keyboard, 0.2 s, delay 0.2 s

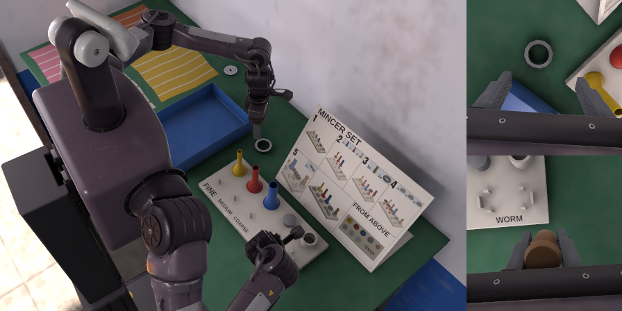R 111 1134 484, 27 94 21, 62 0 -79, 32. L 77 1131 969, 6 100 -2, -26 0 -96, 84. Base. Camera 1267, -1 80 60, 100 1 0

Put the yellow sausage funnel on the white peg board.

R> x6 L> d4 f19 w2 e2 j1
